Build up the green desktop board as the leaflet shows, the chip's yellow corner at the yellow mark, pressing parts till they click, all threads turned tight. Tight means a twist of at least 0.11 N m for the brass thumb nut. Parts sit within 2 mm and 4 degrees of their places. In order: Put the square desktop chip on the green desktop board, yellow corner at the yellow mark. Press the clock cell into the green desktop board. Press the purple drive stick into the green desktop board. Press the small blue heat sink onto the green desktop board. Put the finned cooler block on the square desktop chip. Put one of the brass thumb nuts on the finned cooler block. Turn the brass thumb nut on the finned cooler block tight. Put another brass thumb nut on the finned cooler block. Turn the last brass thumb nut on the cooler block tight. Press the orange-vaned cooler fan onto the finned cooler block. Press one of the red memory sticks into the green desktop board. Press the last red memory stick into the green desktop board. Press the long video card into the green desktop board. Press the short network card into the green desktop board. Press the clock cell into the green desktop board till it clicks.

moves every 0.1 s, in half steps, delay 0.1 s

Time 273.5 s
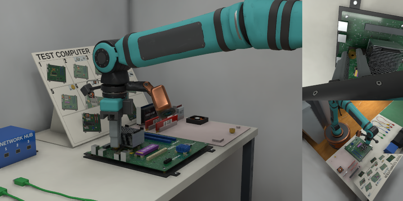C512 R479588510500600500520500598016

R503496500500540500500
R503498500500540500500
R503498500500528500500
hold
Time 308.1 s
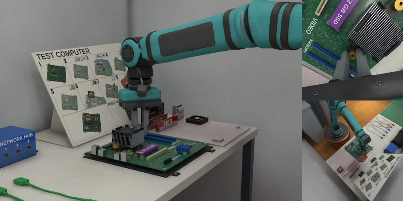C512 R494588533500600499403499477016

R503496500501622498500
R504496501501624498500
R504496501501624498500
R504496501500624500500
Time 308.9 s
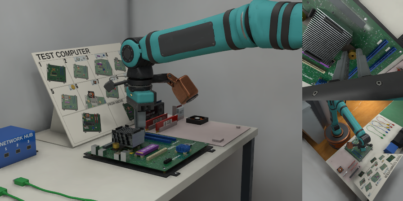C512 R494588533499600500477500597016

R504496501500624500500
R503496500500600500500
R503496500500558500500
R503496500500522500500
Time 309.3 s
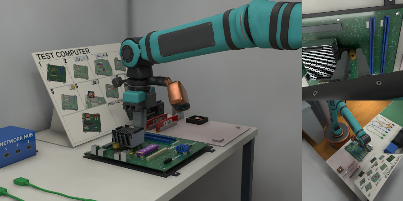C512 R494588533500600500549500587016

hold
hold
hold
R503496500500500500510
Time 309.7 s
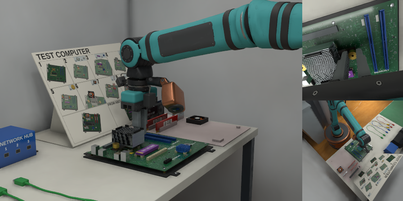C512 R494588533500600500558500582016

R503496500500500500507
hold
hold
R503498500500476500500
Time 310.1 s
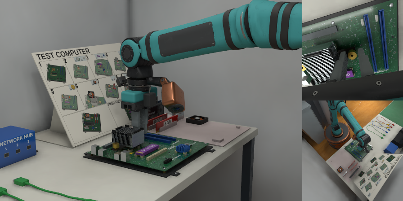C512 R494588533500600500558500581023

R503498500500434500500
R503498500500396500500
R503496497500380500500
R503496497500376500500
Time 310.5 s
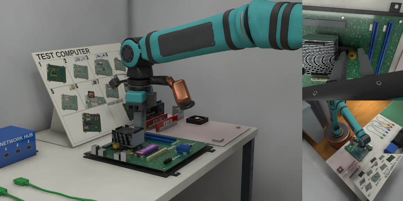C512 R494588533500600500518500598023

R501496498500376500500
R503498500500376500500
R503498500500376500500
R503496500502376501500
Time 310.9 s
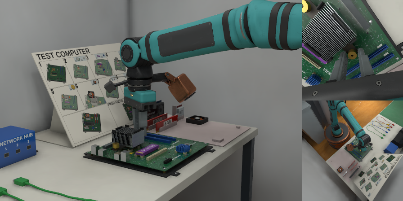C512 R494588533500600499444501583023

R503496500502376501500
R503496500502376501500
R501498498502376501500
R501498498500376500500
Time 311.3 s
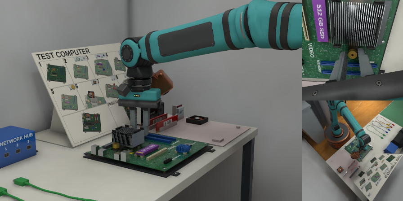C512 R494588533500600500402500518023

R503498497500376500500
R504496498499376502500
R503496500500376503500
R503496500500376503500
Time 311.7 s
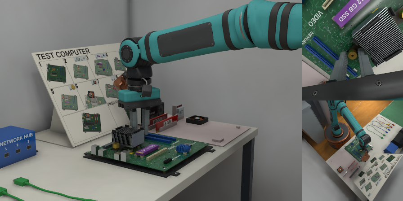C512 R494588533501600500418500443023

R503498500500376500500
R503498500500376500500
R503498500499376502500
R503496500499376502500
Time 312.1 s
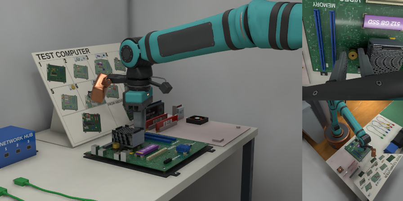C512 R494588533501600500482500402023

R503496500499376502500
R501496498500376500500
R501498498500376500500
R503498500500376500500
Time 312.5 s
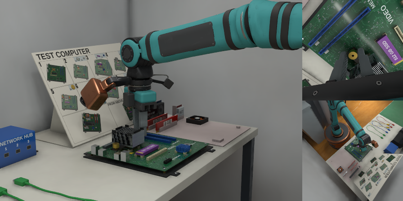C512 R494588533500600500557500418023

R503498500498376499500
R503496500498376499500
R501496498498376499500
R503496500500400500500
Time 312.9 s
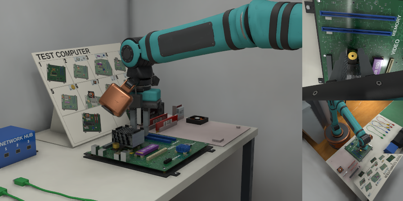C512 R494588533500600500598500482023

R503498500500442500500
hold
hold
hold
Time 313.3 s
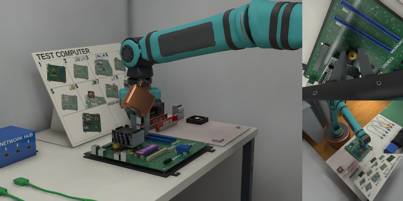C512 R494588533500600500598500518023

hold
R501496498500500500477
hold
hold
hold
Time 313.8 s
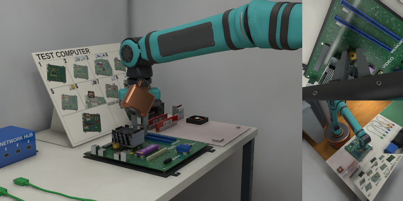C512 R494588533500600500598500517016

R504496498500524500500
R504496498500564500500
R504496498500600500500
R503496500500616500500
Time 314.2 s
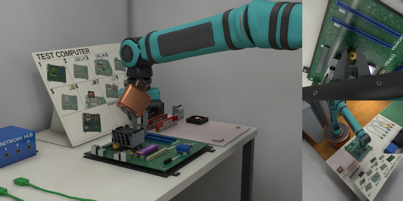C512 R494588533500600500600500503016

R503496500500620500500
R503496500502622501500
R501496498502622501500
R501496498502622501500
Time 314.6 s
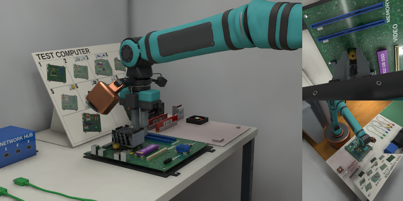C512 R494588533501600500575499434016

R501496498502620501500
R503496500502620501500
R503496500502620501500
R502496501502622501500
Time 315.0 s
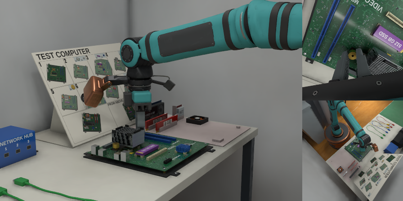C512 R494588533500600499509499400016

R502496501503622500500
R502496501501622498500
R502496501501622498500
R502496501501622498500
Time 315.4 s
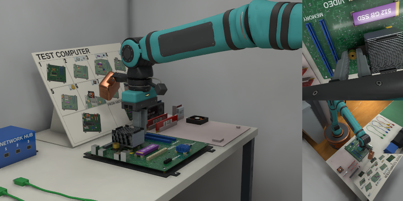C512 R494588533500600499438499422016

R502496501503612500500
R502496501503594500500
R503496500503580500500
R503496500500574500500
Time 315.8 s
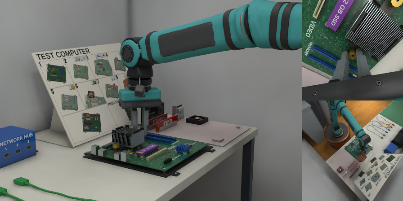C512 R494588533500600500402500480016

R503496500500572500500
R503496500500572500500
R503496500501572498500
R503496500501572498500
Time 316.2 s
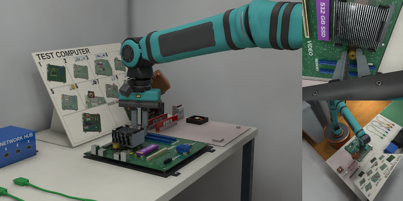C512 R494588533500600500403500525016

R503496500500572500500
R503496500500572500500
R503496500500572500500
R503496500498572499500
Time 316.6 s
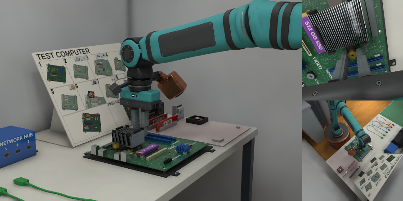C512 R494588533500600500424500565017

R501496498500572500500
R503496500500570500500
R501496498500558500500
R503496500499534502500
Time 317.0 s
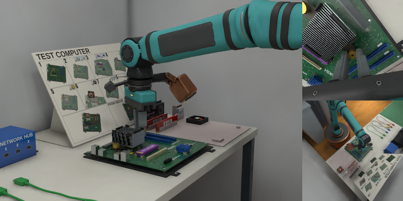C512 R494588533500600500460500592016

hold
hold
R503496500500502500500
hold
hold
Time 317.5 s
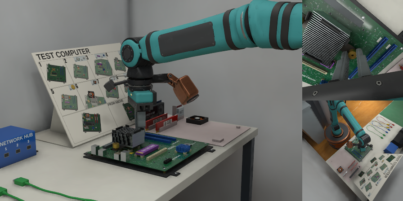C512 R494588533500600500474500597016

R503496500500502500510
R503496500500500500506
hold
R501498498500500500500
R501488498
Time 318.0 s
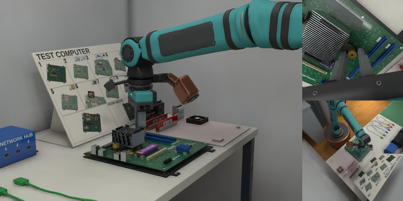C512 R494588533500600500474500597022

R503468500
R509440505501494498500
R520412517502482494500
R539402535506462487500
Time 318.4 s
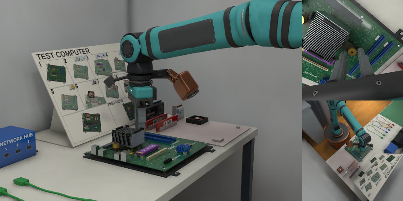C512 R494583534500600500473500596022

R562410556509438479500
R580434576516420474500
R592458589523408472500
R595480596529402474540
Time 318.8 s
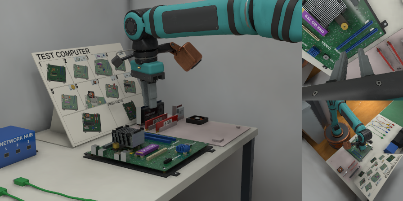C512 R503568542510599507443500582022

R595496599533400478540
R592508599537398484540
R589516599539398488523
R582522593539404493500
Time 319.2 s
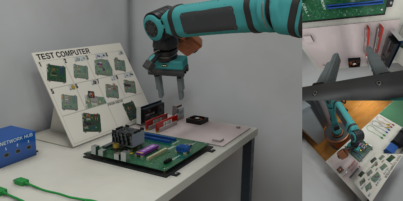C512 R519566560511594532406499534063

R572526583536414501500
R562526572532420505500
R554524560528430507500
R548522552524440509500
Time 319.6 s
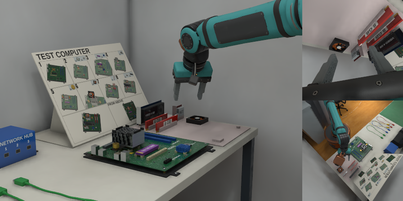C512 R532571576488585551403500478066

R541522544520448511500
R540522543518452512500
R538524542518452512500
R538524539515452513500
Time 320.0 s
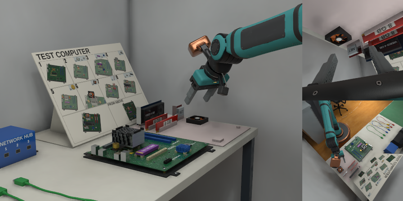C512 R540575584465577553416499445066

R535524536514452511500
R528520529511460512500
R519518521508472509500
R511510509506484505500
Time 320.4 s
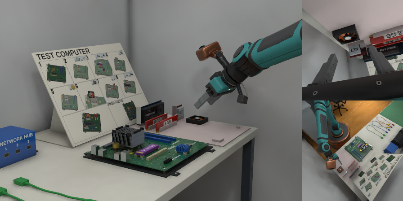C512 R546580592445569546436500424066

R505502504
hold
hold
R500498497
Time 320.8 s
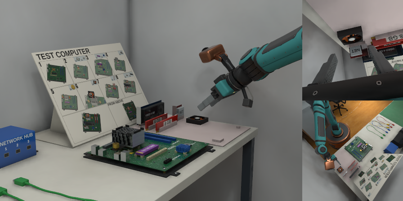C512 R548581593440567544441500419066

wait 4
R497498497
hold
hold
hold
